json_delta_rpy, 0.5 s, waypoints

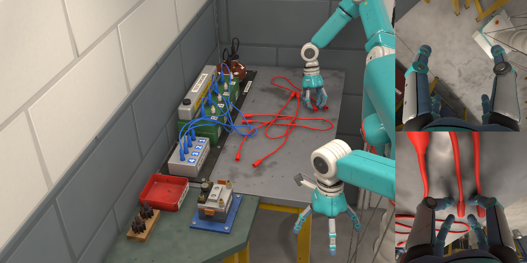R 223 -504 818, -7 30 -95, -81 54 23, 38, tips 0 -25 123, 26 0 123, 0 26 123, -27 0 123. L 328 346 984, 0 -1 -100, -1 -100 1, 126, tips 0 73 123, 73 0 123, 0 -73 123, -73 0 123. Base. Camera 528 1243 1881, 8 -83 -55, -100 -4 -9

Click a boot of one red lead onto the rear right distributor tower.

{"right": {"position": {"x": 0.8, "y": -6.7, "z": -3.1}, "rotation": {"roll": 0.1, "pitch": 0.0, "yaw": 0.0}, "grip": 0.32, "thumb": {"thumb_x": 0.0, "thumb_y": -1.9, "thumb_z": 1.5}, "index": {"index_x": 0.0, "index_y": 0.0, "index_z": 0.9}, "middle": {"middle_x": 0.0, "middle_y": 0.7, "middle_z": -0.1}, "ring": {"ring_x": 0.2, "ring_y": 0.0, "ring_z": 0.0}}, "left": {"position": {"x": 0.1, "y": -0.3, "z": 0.0}}}
